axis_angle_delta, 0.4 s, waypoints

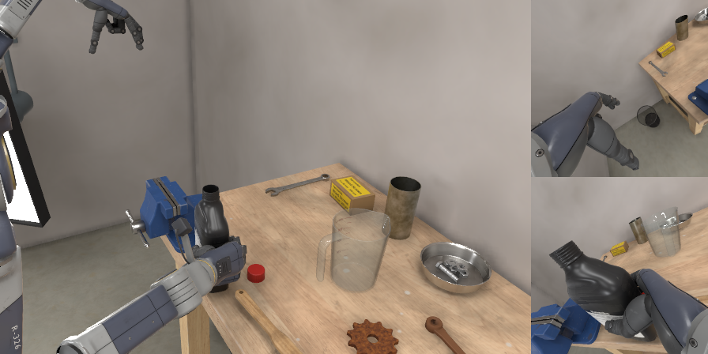R 472 31 965, 16 90 -41, 98 -17 1, 50, tips 15 9 124, 22 73 126, 4 73 125, -13 73 121, -28 73 110. L 431 535 1263, 0 0 -100, -100 0 0, 96, tips 15 12 123, 23 -106 124, 6 -106 125, -10 -40 68, -22 -39 61. Camera 139 -725 1599, 44 75 -49, 87 -49 4

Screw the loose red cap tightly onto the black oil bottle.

right position: 0.3 -0.3 3.9; rotation: 0.27 0.94 -0.18 0.1; gripper: 3.5; thumb: 0.2 4.1 -1.0; index: -0.2 -2.3 -0.7; middle: 0.0 -1.0 -0.3; ring: 0.0 -0.5 -0.1; little: 0.1 -0.1 0.0
left position: 1.2 -5.0 -2.5; rotation: -0.22 0.20 -0.95 0.3; gripper: 7.4; thumb: 0.0 -1.6 0.1; index: 0.1 1.5 0.1; middle: 0.0 1.6 0.0; ring: 0.0 0.0 -0.2; little: 0.0 0.1 -0.1
